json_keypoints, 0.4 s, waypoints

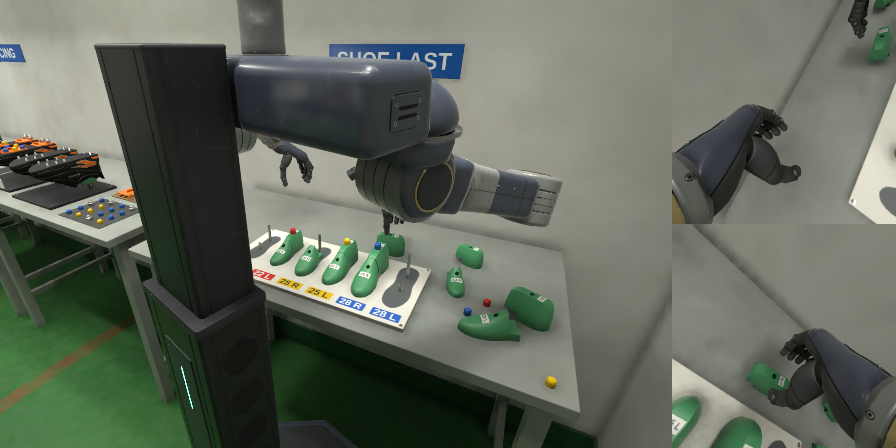R 471 49 88, 0 -1 -100, 94 35 0, 58, tips 15 10 124, 21 83 126, 4 83 125, -13 83 122, -28 86 109. L 421 382 155, 0 0 -100, -94 34 0, 60, tips 15 -9 125, 21 -84 125, 4 -84 125, -12 -85 122, -28 -87 109. Base. Camera -311 -438 545, 67 59 -45, 66 -75 0
{"right": {"points": [471.4, 50.5, 208.2, 435.1, 35.9, 88.3, 507.8, 63.1, 88.1], "thumb": [14.7, 10.5, 124.0], "index": [21.1, 83.0, 125.7], "middle": [3.9, 83.1, 125.2], "ring": [-12.5, 83.3, 121.6], "little": [-27.8, 86.1, 109.3]}, "left": {"points": [421.0, 381.8, 275.0, 383.2, 395.6, 155.1, 458.5, 368.2, 155.0], "thumb": [15.1, -9.2, 124.5], "index": [21.3, -84.5, 125.3], "middle": [3.8, -84.3, 125.4], "ring": [-12.5, -84.9, 121.6], "little": [-27.6, -87.3, 109.1]}, "base": [0.0, 0.0, 0.000]}

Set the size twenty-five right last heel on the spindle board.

{"right": {"points": [470.2, 49.9, 170.5, 433.7, 35.2, 50.7, 506.7, 62.5, 50.4], "thumb": [14.6, 10.4, 124.0], "index": [21.1, 82.6, 125.5], "middle": [4.0, 83.5, 125.9], "ring": [-12.5, 83.4, 121.6]}, "left": {"points": [420.7, 381.5, 274.9, 383.1, 395.8, 155.0, 458.5, 368.2, 154.9], "thumb": [15.2, -8.6, 124.6], "index": [21.3, -84.7, 125.3], "middle": [3.8, -84.5, 125.4], "ring": [-12.5, -85.2, 121.6], "little": [-27.3, -86.7, 108.8]}, "base": [0.2, -0.1, 0.000]}
